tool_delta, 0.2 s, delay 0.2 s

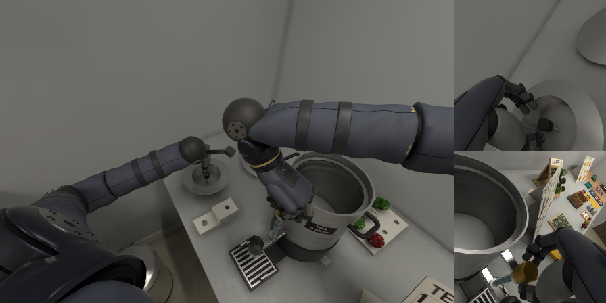R 123 397 222, 0 100 0, 83 0 -56, 29, tips 12 24 124, 24 70 126, 6 66 124, -10 43 56, -22 42 51. L -79 576 485, 0 100 0, 1 0 -100, 33, tips 15 -23 125, 24 -71 126, 6 -71 125, -10 -40 66, -21 -39 59. Base. Camera 683, 0 71 70, 100 0 0

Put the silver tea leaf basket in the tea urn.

R500500500500500497499t503499501i499498500m501502501r500498505l500499504 L500500500t500500500i500499500m500500500r500500500l500500499 B500500500
